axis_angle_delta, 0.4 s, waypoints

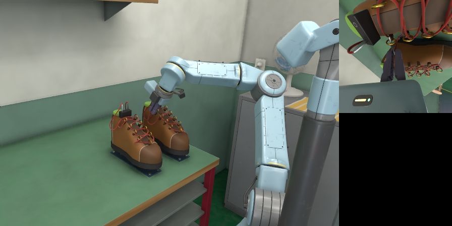R 561 3 179, 48 6 -87, -88 -1 -48, 5. Base. Camera -193 708 563, 64 -68 -36, -71 -70 5

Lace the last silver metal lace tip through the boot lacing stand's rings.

position: 0.1 -0.9 -0.3; rotation: -0.86 0.01 -0.51 2.9; gripper: 0.0
base: 0.0 0.0 0.0
